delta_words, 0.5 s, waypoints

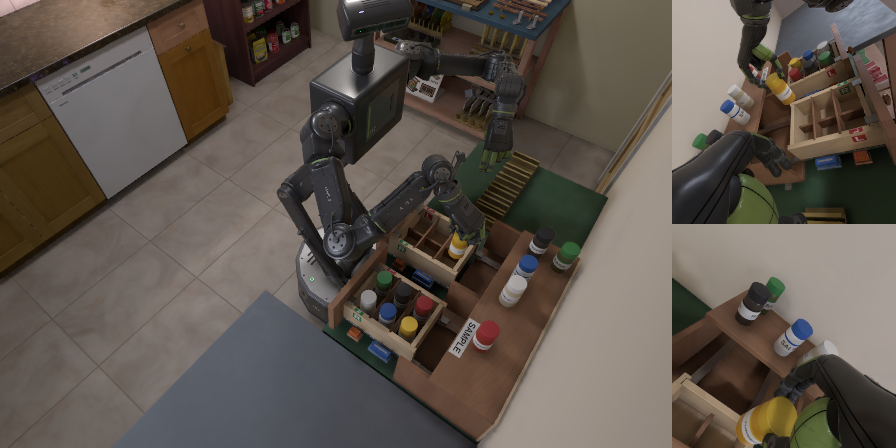R 335 962 701, 1 100 -1, 81 -1 -58, 35, tips 15 19 124, 24 69 125, 7 70 126, -10 42 56, -22 42 51. L 442 949 963, -1 100 -1, 22 1 98, 49, tips 15 -15 124, 24 -79 125, 6 -79 125, -10 -40 66, -22 -39 59. Base. Camera 1213, 0 79 61, 100 1 0

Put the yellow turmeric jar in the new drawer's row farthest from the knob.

R left 5 down 28 away 19 cw 1 close 14t501520496i499491498m500489497r501500500l500500500 L right 0 tipaway 0t500500500i500499500m500499500r500500500l500500500 B500500500
